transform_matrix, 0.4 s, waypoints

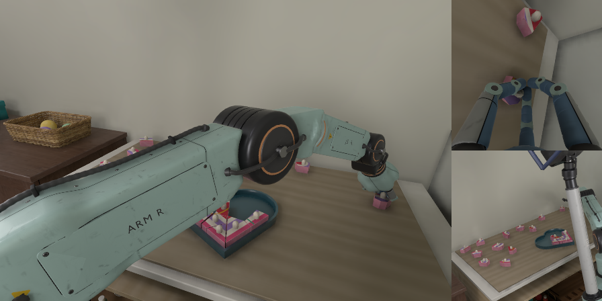R 679 -516 52, 54 -47 -70, -24 -88 41, 5, tips 0 -10 146, 9 5 146, -9 5 146. Base. Camera -73 -270 452, 87 28 -40, 32 -95 2
matrix: 0.805 -0.239 0.543 0.679 0.055 -0.881 -0.470 -0.516 0.590 0.408 -0.696 0.052; gripper: 0.005; thumb: 0.000 -0.010 0.146; index: 0.009 0.005 0.146; middle: -0.009 0.005 0.146
base: 0.000 0.000 0.000

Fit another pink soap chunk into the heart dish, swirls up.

matrix: 0.935 -0.153 0.321 0.622 -0.051 -0.952 -0.303 -0.475 0.352 0.267 -0.897 0.051; gripper: 0.006; thumb: 0.000 -0.012 0.147
